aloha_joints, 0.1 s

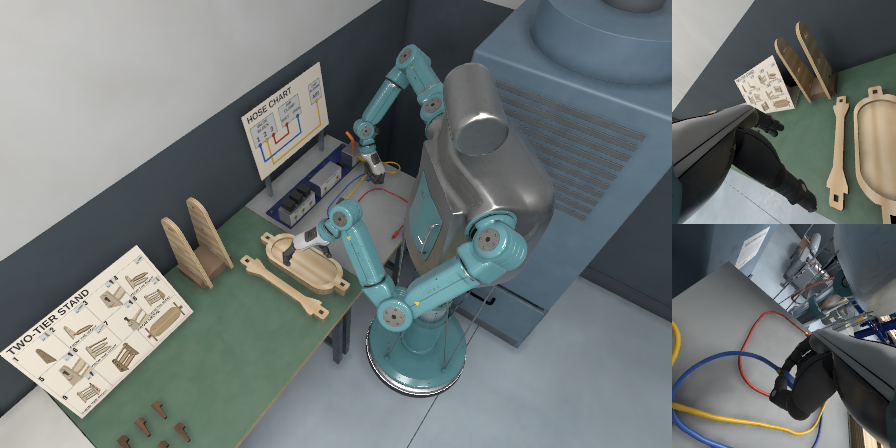R joints 55 93 -102 116 103 -47 -117, 187 -404 84, 18 -11 -98, -50 84 -19, 1, tips 18 35 106, 18 58 107, 6 45 63. L joints 45 8 -41 113 11 -112 45, 469 62 286, 0 0 -100, -100 0 0, 96, tips 15 12 123, 21 -106 124, 4 -106 125. Torso joints 458. Base. Camera 475 750 1315, -8 -61 -79, -99 13 0
[0.789, 0.139, -0.722, 1.966, 0.187, -1.947, 0.785, 1.00, 0.015, 0.012, 0.123, 0.021, -0.106, 0.124, 0.004, -0.106, 0.125, 0.959, 1.625, -1.774, 2.017, 1.801, -0.815, -2.048, 0.01, 0.018, 0.035, 0.106, 0.018, 0.058, 0.107, 0.006, 0.045, 0.063, 0.458, 0.000, 0.000, 0.000]

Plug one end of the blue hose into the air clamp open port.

[0.789, 0.140, -0.722, 1.966, 0.187, -1.948, 0.785, 1.00, 0.015, 0.012, 0.123, 0.021, -0.106, 0.124, 0.004, -0.106, 0.125, 0.949, 1.622, -1.764, 2.019, 1.783, -0.695, -1.806, 0.00, 0.020, 0.055, 0.093, 0.023, 0.039, 0.095, 0.006, 0.045, 0.063, 0.458, 0.000, 0.000, 0.000]
